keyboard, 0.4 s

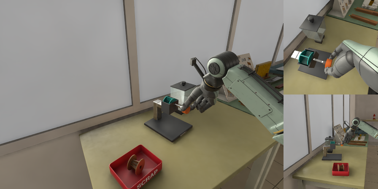R 190 346 588, -60 79 15, 70 43 57, 17, tips 21 31 149, 22 81 150, 8 54 76, -14 52 67. Base. Camera 1260, -2 41 91, 100 5 0

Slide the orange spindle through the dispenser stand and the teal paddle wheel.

> a7 w8 x15 thumb 2 0 0
